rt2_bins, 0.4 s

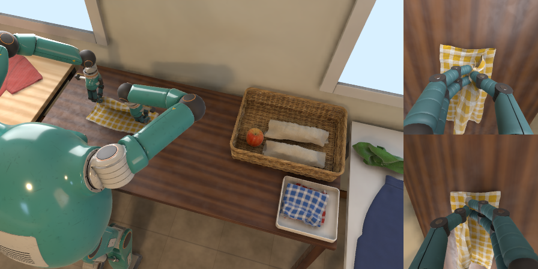R 471 -125 850, 30 -8 -95, -95 2 -30, 0, tips 0 -6 146, 12 4 147, -12 3 148. L 516 121 841, -3 0 -100, 100 0 -3, 0, tips 0 7 146, 12 -7 146, -12 -5 147. Base. Camera -381 -610 2050, 56 15 -81, 28 -96 2

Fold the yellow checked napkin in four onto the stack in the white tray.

0 156 129 144 128 126 128 255 128 128 128 128 128 128 128 128 128 147 129 138 128 104 128 255 128 128 128 128 128 128 128 128 128 128 128 128
